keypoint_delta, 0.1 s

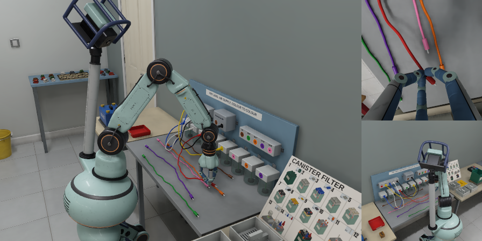R 129 806 1254, 0 100 1, 93 1 -36, 0, tips 0 -1 146, 10 9 146, -7 4 143. Base. Camera 871, 0 37 93, 100 0 0

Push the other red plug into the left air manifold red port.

R483477521447500517556500483t500537464i458472448m538478453 B500500500
